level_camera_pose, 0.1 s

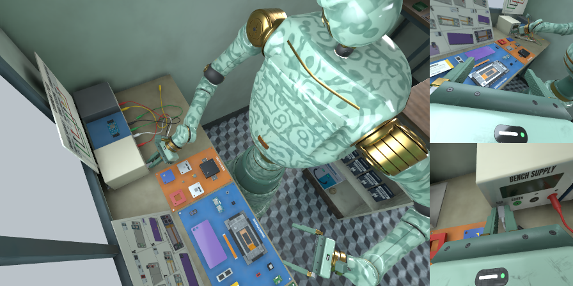R -211 914 341, -72 56 -41, -50 0 87, 15. L 308 785 21, -88 29 37, 38 -3 93, 110. Base. Camera 961, 6 90 44, 100 -7 0
R447728335428556459450500587015 L577696255412529537538497593110 B500500500

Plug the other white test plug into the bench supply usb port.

R448729336428556459450500587000
